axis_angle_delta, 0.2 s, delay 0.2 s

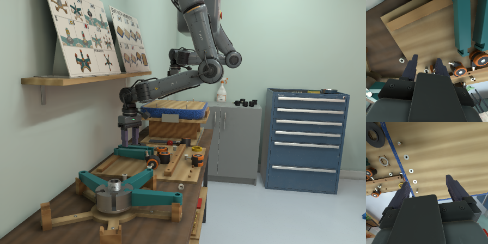R 170 -330 312, 0 0 -100, 0 -100 0, 94. L 265 243 125, 0 0 -100, -51 -86 0, 47. Base. Camera -146 1479 474, 14 -97 -19, -99 -15 3

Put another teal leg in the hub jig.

right position: 0.0 0.0 0.0
left position: -0.4 -9.8 -2.7; rotation: 0.00 -0.01 1.00 25.2
